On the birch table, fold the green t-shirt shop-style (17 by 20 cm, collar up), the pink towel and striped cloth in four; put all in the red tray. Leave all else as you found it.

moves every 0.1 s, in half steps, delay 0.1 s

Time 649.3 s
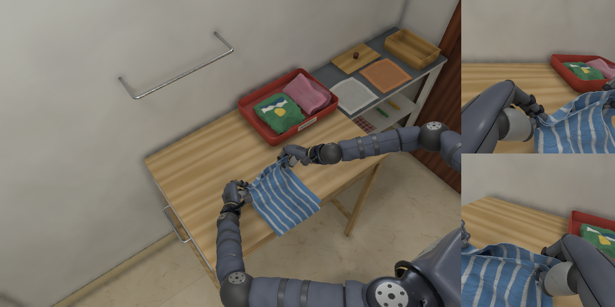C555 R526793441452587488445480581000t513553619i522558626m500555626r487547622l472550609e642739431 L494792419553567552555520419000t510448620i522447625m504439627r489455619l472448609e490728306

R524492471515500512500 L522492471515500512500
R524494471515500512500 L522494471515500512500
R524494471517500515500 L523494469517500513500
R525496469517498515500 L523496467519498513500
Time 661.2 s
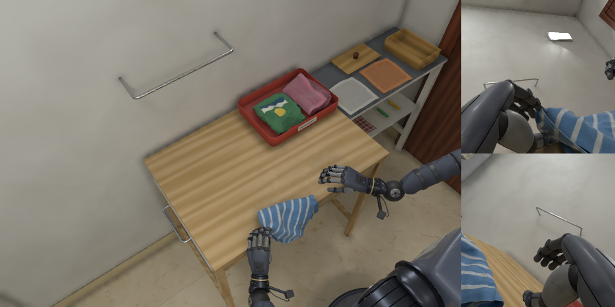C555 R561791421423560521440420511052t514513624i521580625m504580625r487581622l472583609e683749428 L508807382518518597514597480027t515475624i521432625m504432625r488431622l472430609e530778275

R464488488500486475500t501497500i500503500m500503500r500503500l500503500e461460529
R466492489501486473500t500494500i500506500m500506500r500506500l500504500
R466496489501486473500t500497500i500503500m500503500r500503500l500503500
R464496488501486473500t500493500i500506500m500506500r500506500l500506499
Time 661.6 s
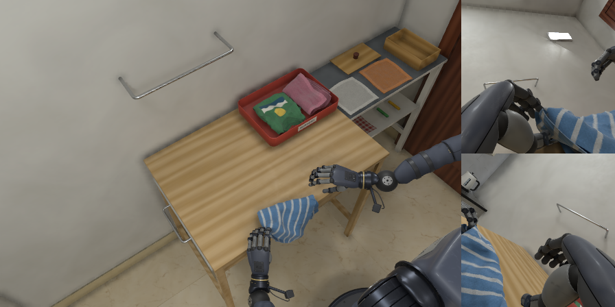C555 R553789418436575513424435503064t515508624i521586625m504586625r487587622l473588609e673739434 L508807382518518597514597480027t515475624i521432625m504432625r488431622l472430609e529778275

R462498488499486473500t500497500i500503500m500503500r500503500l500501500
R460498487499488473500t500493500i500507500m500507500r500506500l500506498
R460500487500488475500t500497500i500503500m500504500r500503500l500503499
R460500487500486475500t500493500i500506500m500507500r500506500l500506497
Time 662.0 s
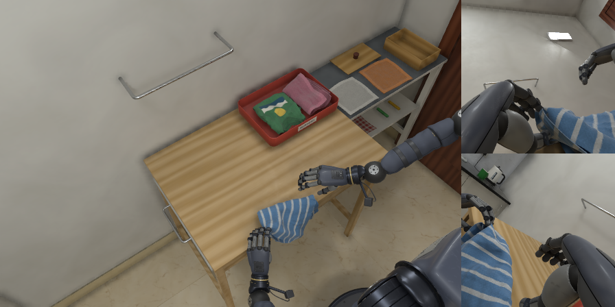C555 R545790415450586507413450495076t515501624i521592626m504593625r487593622l473594608e657723438 L508807382518518597514597480027t515475624i521432625m504432625r488431622l472430609e529778275

R462500488501488473500t500496500m500504500
R463500490500488475500t500494500i500506500m500506500r500507500l500505498
R466502489500488475500r500504500
R470502490500488475500t500494500i500506500m500506500r500506500l499507497
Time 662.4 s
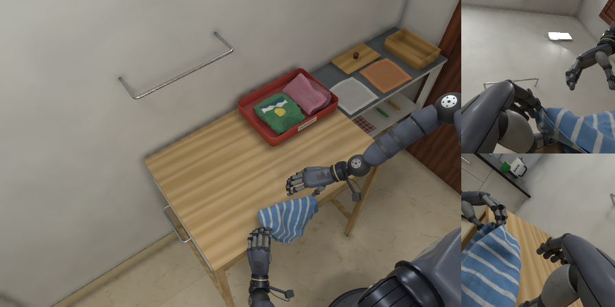C555 R539790413464593503407465487087t515496624i521598626m504598625r487599622l473596607e639707436 L508807382518518597514597480027t515475624i521432625m504432625r488431622l472430609e530778275

R473502491502488478500
R477506492501490480500t500495499i500505499m500505500r500506500l499505497
R479510492501490480500r500503500
R479512494499490479500t500497499i500502499m500503500r500503500l500503498
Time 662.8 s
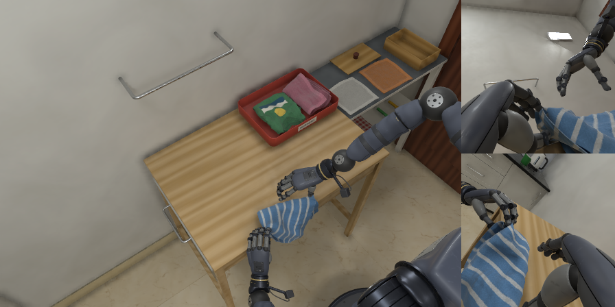C555 R533792411481598501404482478096t515489623i521605625m504604626r487606622l472603603e624696428 L508807382518518597514597480027t515475624i521432625m504432625r488431622l472430609e529778275

R479516494501490482500l500501499
R481520493500492484500l500501500
R486522492500492485500i500503499e462508471
R487522495500492485500e469518477
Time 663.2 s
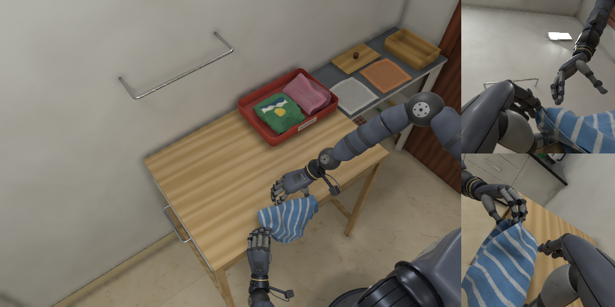C555 R530795410493600500404493473096t515488623i521601626m504606626r487607622l472605602e613695420 L508807382518518597514597480027t515475624i521432625m504432625r488431622l472430609e530778275

R490524497501494488500e471518478
R494514498e481508485 L502500501
R499504498501498498500e493502494
Re498502499
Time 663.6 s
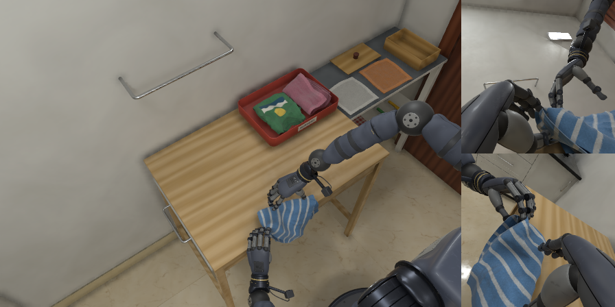C555 R528799409500600500405500469096t515488623i521604625m504606626r487607622l472604602e609697417 L508807382518518597514597480027t515475624i521432625m504432625r488431622l472430609e530778276

R502500501500500500500
hold
R500500500
hold
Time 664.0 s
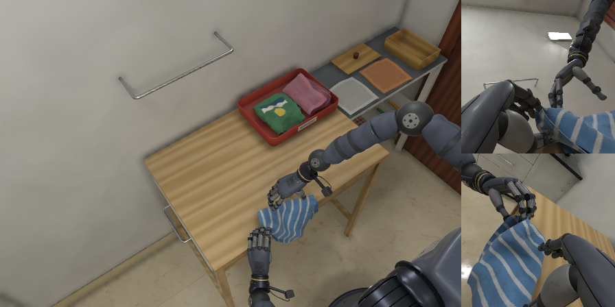C555 R528799409500600500405500469096t515488623i521604625m504606626r487607622l472604602e609697417 L508807382518518597514597480027t515475624i521432625m504432625r488431622l472430609e530778275

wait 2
R500504500
R500508500
R500512500
R500514500e503516505
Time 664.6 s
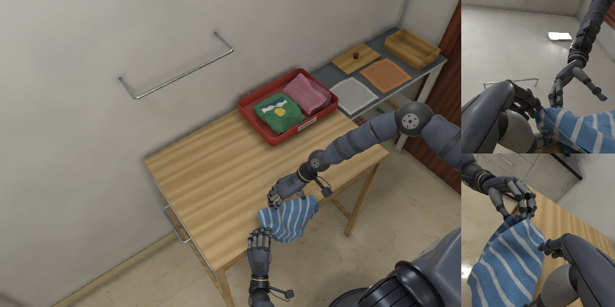C555 R528801409500600500405500469096t515488623i521604625m504606626r487607622l472604602e608699417 L508807382518518597514597480027t515475624i521432625m504432625r488431622l472430609e530778275

R501518498e504522507
R500520500e503522505
R500522500e499522502 L501500502
R500524500e501524502 L503500503
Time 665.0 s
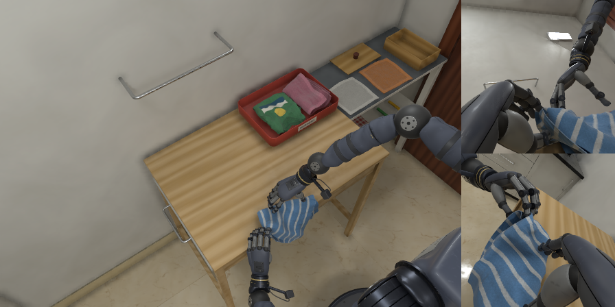C555 R528804409500600500405500469096t515488623i521604625m504606626r487607622l472604602e609703418 L508807382518518597514597480027t515475624i521432625m504432625r488431622l472430609e530778276

R501522498e501522502 L505502505
R500520500e503520503 L505502505
R500518500e501522504 L505502505
R500518500 L505504505
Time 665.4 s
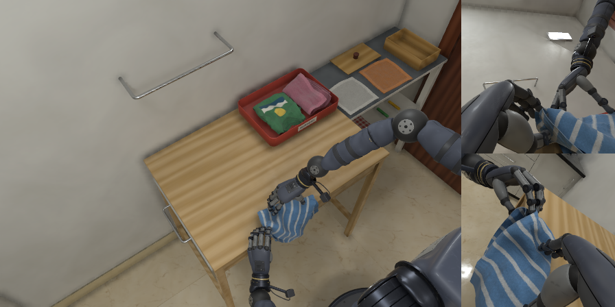C555 R528809409500600500405500469096t515488623i521604625m504606626r487607622l472604602e609708418 L509807383518518597514597480027t515475624i521432625m504432625r488431622l472430609e530778276

R500512500 L505504505
R500508500
R500506500 L502500501
L502500501
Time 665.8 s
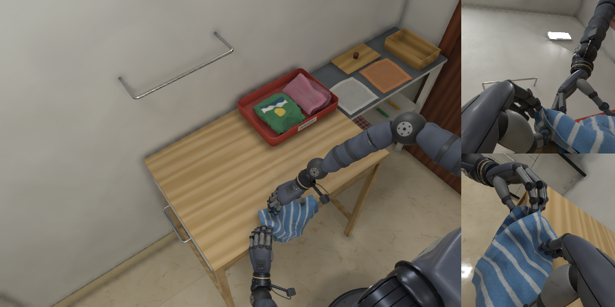C555 R528811409500600500405500469096t515488623i521604625m504606626r487607622l472604602e609710418 L510808384518518597514597480027t515475624i521432625m504432625r488431622l472430609e530778277

hold
hold
Rm501501499r501500499
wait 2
R500502500500500500500m500501500
